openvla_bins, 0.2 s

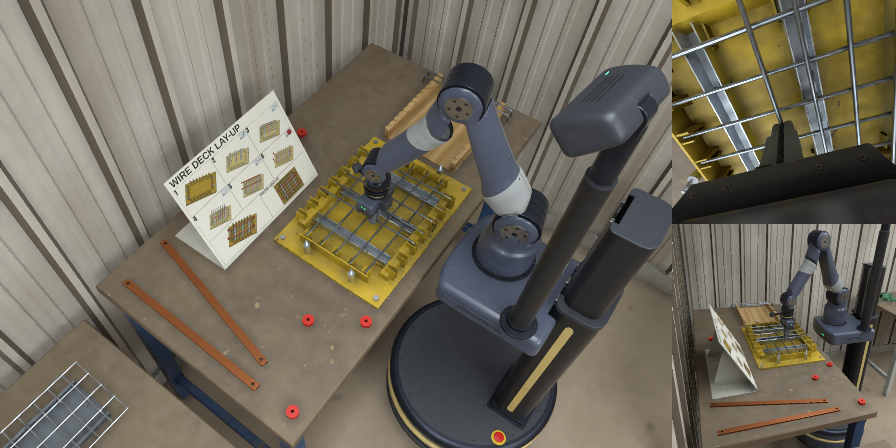R 106 -16 1631, 0 58 81, 60 -65 46, 5. Base. Camera 2220, 0 -58 -81

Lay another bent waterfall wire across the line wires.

128 132 134 128 128 128 0 128 128 128
